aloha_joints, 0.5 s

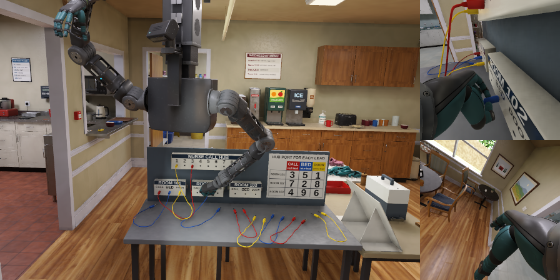R joints 152 44 -101 81 -73 99 -143, 471 -252 956, 0 0 -100, 100 0 0, 96, tips 15 -12 123, 21 106 124, 4 106 125, -13 107 122. L joints -45 36 -70 84 24 -1 -27, -317 64 77, -48 -13 -87, -26 96 0, 2, tips 15 -36 105, 19 -60 107, 7 -46 62, -10 -43 56. Torso joints 627. Base. Camera 1507 545 812, -95 -25 -19, -26 97 3
[-0.790, 0.631, -1.217, 1.470, 0.417, -0.024, -0.479, 0.02, 0.015, -0.036, 0.105, 0.019, -0.060, 0.107, 0.007, -0.046, 0.062, -0.010, -0.043, 0.056, 2.647, 0.762, -1.769, 1.410, -1.283, 1.721, -2.503, 1.00, 0.015, -0.012, 0.123, 0.021, 0.106, 0.124, 0.004, 0.106, 0.125, -0.013, 0.107, 0.122, 0.627, 0.000, 0.000, 0.000]

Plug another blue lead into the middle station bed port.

[-0.791, 0.626, -1.221, 1.462, 0.414, -0.026, -0.478, 0.00, 0.017, -0.040, 0.103, 0.020, -0.054, 0.104, 0.007, -0.046, 0.062, -0.010, -0.043, 0.056, 2.647, 0.763, -1.769, 1.412, -1.282, 1.722, -2.501, 1.00, 0.015, -0.012, 0.123, 0.021, 0.106, 0.124, 0.004, 0.106, 0.125, -0.013, 0.107, 0.122, 0.627, 0.000, 0.000, 0.000]
